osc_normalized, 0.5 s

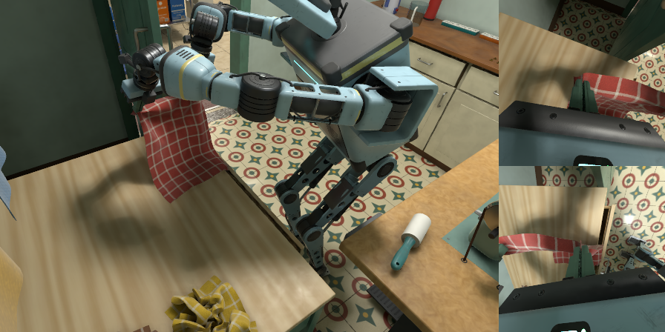R 479 -212 407, 29 3 -96, -81 -53 -26, 2. L 669 -126 409, 28 -39 -88, -90 -41 -11, 2. Base. Camera 660 801 974, -28 -68 -68, -94 34 4

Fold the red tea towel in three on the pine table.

[-0.051, 0.121, -0.158, 0.043, 0.076, 0.010, 1.00, -0.051, 0.117, -0.148, 0.113, 0.108, 0.006, 1.00, 0.000, 0.000, 0.000]
